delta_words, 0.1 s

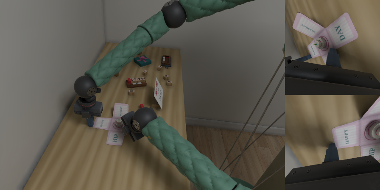R -196 705 654, 0 100 0, 100 0 -9, 0. L -38 701 617, -36 81 45, 51 58 -63, 0. Base. Camera 717, 3 63 78, 100 -5 0

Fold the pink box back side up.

R right 3 near 1 tipaway 0 L right 1 down 4 tipaway 0 open 1 B500500500
